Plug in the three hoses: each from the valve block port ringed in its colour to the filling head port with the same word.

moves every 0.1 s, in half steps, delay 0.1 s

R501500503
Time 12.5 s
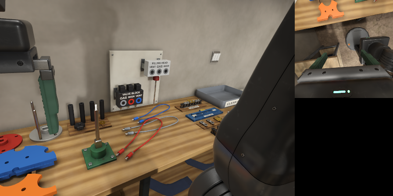C523 R458529285500600500590500543110e549453288

R501500520502500501500
R502504550506498502500
R502506580509496505500
R504508600514494508500
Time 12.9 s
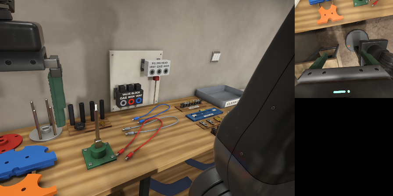C523 R458530292499600503590500544110e549453287

R505508609516494508500
R508508612518492509500
R511508611520492510500
R513508612521492512500
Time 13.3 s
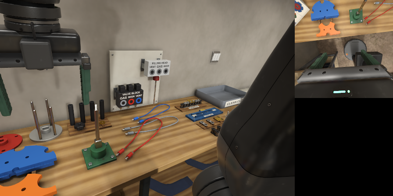C523 R460532315493599513587500548110e551453286

R515508611523492513500
R518508610523492513500
R522506609523490513500
R525508608522490515500
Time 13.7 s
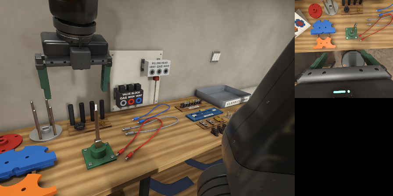C523 R463534338483595527584500554110e553453283

R529508608522492515500
R532506606522492515500
R535506603522492515500
R539508600522492515500
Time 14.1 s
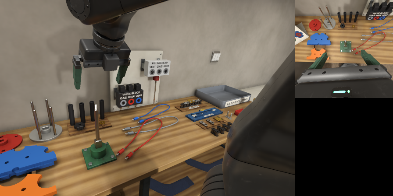C523 R470535360470587539580501559110e552453280

R546508599520492514500
R551508597518492513500
R554508594517492513500
R557508591517494513500
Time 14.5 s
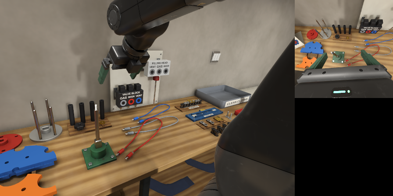C523 R480537381459578548576500564110e547453279

R561508586515496512500
R565506581514496509500
R563508569509496505500
R558508556
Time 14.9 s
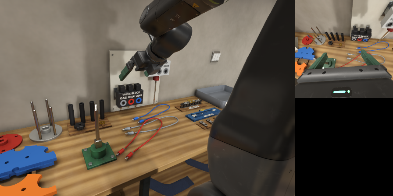C523 R493539398451569553574500567110e540452286

R546506541
R534504528
R520502516
hold
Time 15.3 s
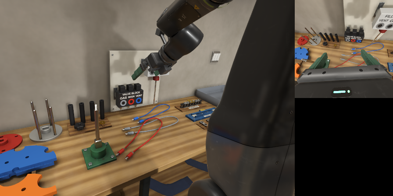C523 R502540407451568554573500568110e538453294

R501500498
hold
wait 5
R497522518500494500495
R494546538498488499485
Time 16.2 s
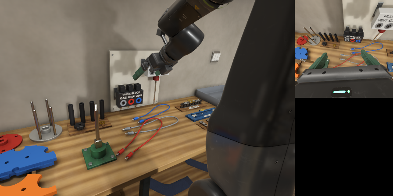C523 R503540407451569554574500568110e538453294

R492566555497480497500
R490574560497474497479
R490582560497470497500
R489584558498468495488
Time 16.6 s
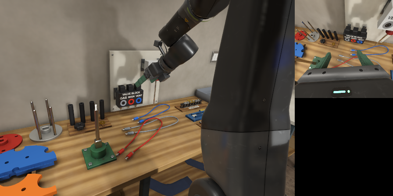C523 R501553417445570545564500577083e535456314

R487584555498466495500
R486584553498466495488
R486586548498466495500
R485586546498468495491
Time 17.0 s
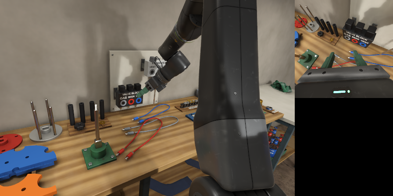C523 R498571430438573529543500590059e533467340

R484586543500472496500
R483584539500476496500
R483576532500482496500
R486564527501490498500
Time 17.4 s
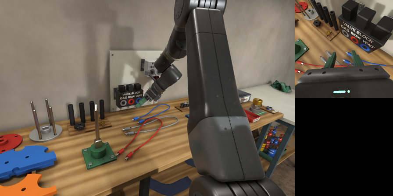C523 R495590439436576514522500598050e531483360

R488548519
R493534512500500500497
R496516505500502500497
hold
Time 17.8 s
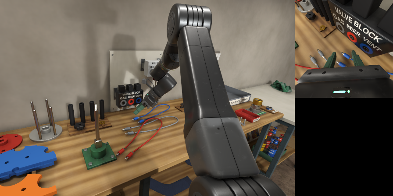C523 R493601444436576511517501599050e529492369

hold
hold
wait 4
R499496497
hold
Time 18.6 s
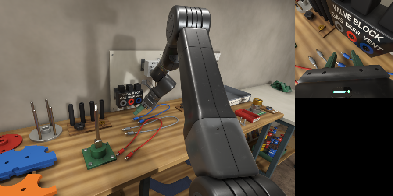C523 R493602445436576511518500598047e529492369

hold
hold
R498508499501490503500
R495518502502482507500
R495526502503476510500
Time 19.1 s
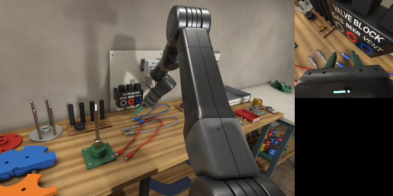C523 R492602445436576510515500599047e529493370

R494526500502476511500
R494530500501480509500
R496532500500488504500
R498528499
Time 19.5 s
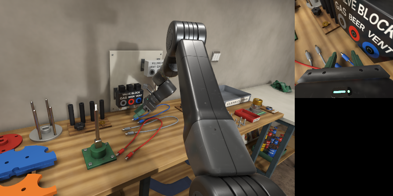C523 R491609445430571500499500600047e530502376

R499520497
R499512497500500500500
R499504497
hold
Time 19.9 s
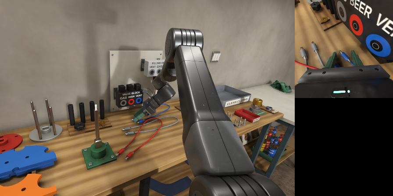C523 R491614446429571498497500600047e530506379

R499498497500500500460
R499498497500500500460
R501498498500500500460
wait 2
R499498497500500500470
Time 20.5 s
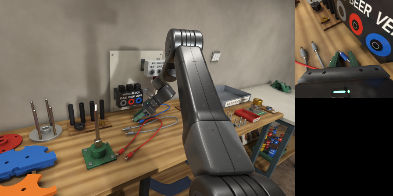C523 R491613446429570498497500600020e530506379

hold
hold
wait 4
R499502497500500500510
R499502497500500500508
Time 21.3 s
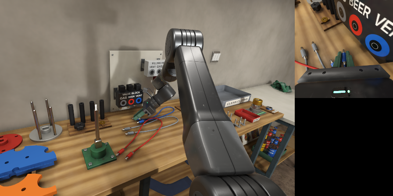C523 R491613446429570498497500600014e530506379

hold
hold
R505498498
R514496497
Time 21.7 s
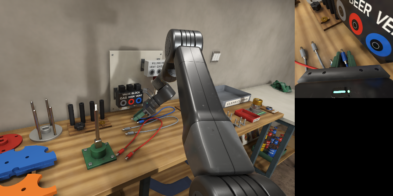C523 R491614446429570498497500600022e530507379

R516496498501500498479
hold
R501500498500500500500
hold
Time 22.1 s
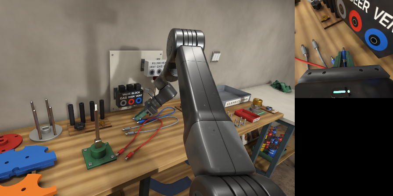C523 R493613446430571498497500600013e531506379

hold
hold
R500470489
R497442480500502500500
R491424462500514500500
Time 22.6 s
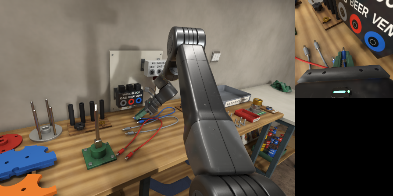C523 R493610445429571498497500600013e531505378

R483430449500526500500
R479444443500534500500
R477462444500536500500
R476476446500536500500
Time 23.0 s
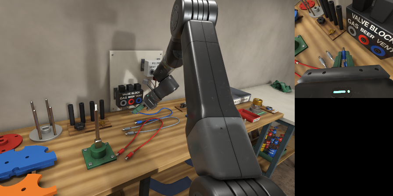C523 R490597434430570512517500599013e530488365

R478482446500536500500
R478484446500536500500
R483484450500536500500
R492484460500536500500
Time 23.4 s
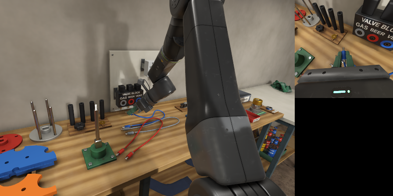C523 R485593424436570530543500590013e527476352

R504484478500536500500
R522488510500536500500
R534492541500536500500
R542496559502536501500
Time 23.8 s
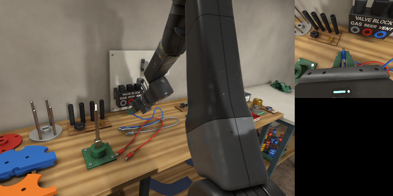C523 R487591422446570546565500576013e526470344

R544496564502536501500
R548498570500536500500
R549498574500534500500
R534498573503522499500
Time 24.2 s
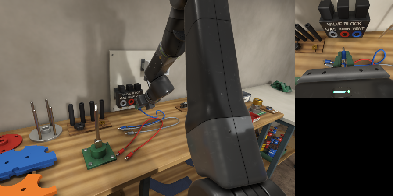C523 R497590437459570559583500556013e526472346

R517498567
R502498552
R493498534500500500500
R492496516
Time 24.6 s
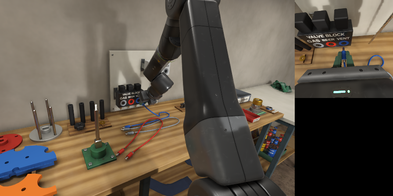C523 R500590450464570562586500551013e525477353

hold
hold
hold
R499498504
R494498510498500499500
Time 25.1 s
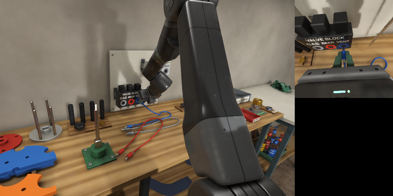C523 R499590452464570562586500551013e524478354

R492498514
R493498512
R492498510
R491498514
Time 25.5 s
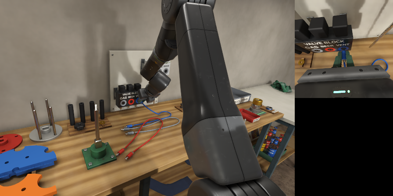C523 R498590454464571560586500551013e523479355

hold
hold
hold
R491498514
R485498522
